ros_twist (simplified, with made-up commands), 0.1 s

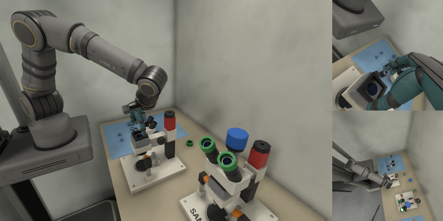R 346 -186 987, 1 -1 -100, -9 100 -1, 71, tips 13 -2 104, 18 81 106, 3 81 105. Base. Camera 219 -658 1284, 40 80 -44, 89 -45 -1

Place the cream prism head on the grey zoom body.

twist: {linear: {x: 0.055, y: 0.107, z: 0.010}, angular: {x: -0.10, y: 0.02, z: 0.68}}
gripper: {position: 0.071}
thumb: {thumb_x: 0.000, thumb_y: 0.000, thumb_z: 0.000}
index: {index_x: 0.000, index_y: 0.000, index_z: 0.000}
middle: {middle_x: 0.000, middle_y: 0.000, middle_z: 0.000}
cmd_vel: {linear: {x: 0.000, y: 0.000}, angular: {z: 0.00}}
